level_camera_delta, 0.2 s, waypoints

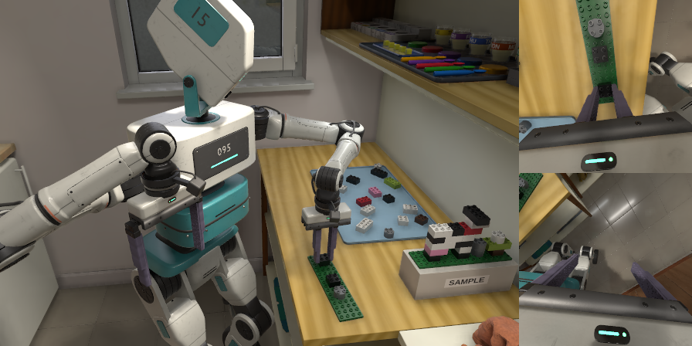R -187 512 627, 0 100 0, -64 0 -77, 128. L 171 737 907, 0 100 0, -98 0 -21, 30. Base. Camera 775, -1 45 89, 100 2 0

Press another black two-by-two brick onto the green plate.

R499500500 L500503500500500500490 B500500500
